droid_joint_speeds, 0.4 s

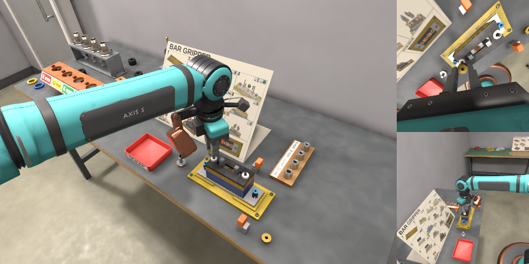R joints 29 -4 104 0 80 -164, 548 -269 139, 0 0 -100, -70 -71 0, 23. Camera 90 -457 666, 66 32 -68, 37 -93 -9

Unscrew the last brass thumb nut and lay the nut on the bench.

[-0.04, -0.11, 0.10, 0.00, 0.00, 1.72, 1.00]
